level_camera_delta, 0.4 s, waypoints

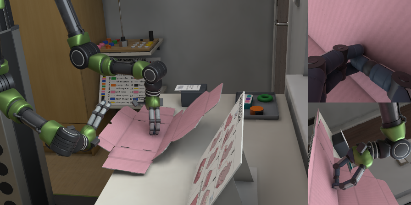R -222 559 1293, 50 -19 85, 13 -95 -29, 126, tips 0 -77 144, 12 74 147, -12 74 147. L -52 651 1357, -3 87 -50, -22 48 85, 0, tips 0 -2 141, 12 -4 145, -12 -4 144. Base. Camera 1390, -3 36 93, 100 8 0

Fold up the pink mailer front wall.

R545476511481499484494t500504502i500500500m500500499 L498512502501500502500t500502503i500501501m500501502 B500500500
